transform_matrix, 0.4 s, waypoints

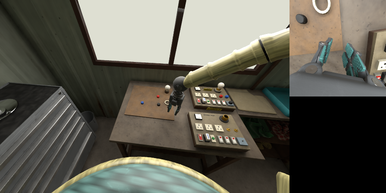R 635 -106 82, -1 0 -100, -37 -93 0, 41. Base. Camera 131 14 691, 70 12 -71, 17 -99 0
matrix: 0.928 -0.373 -0.005 0.635 -0.373 -0.928 -0.002 -0.106 -0.004 0.004 -1.000 0.082; gripper: 0.041
base: 0.000 0.000 0.000

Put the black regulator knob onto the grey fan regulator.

matrix: 0.811 -0.586 0.007 0.723 -0.586 -0.811 0.005 -0.001 0.003 -0.008 -1.000 0.055
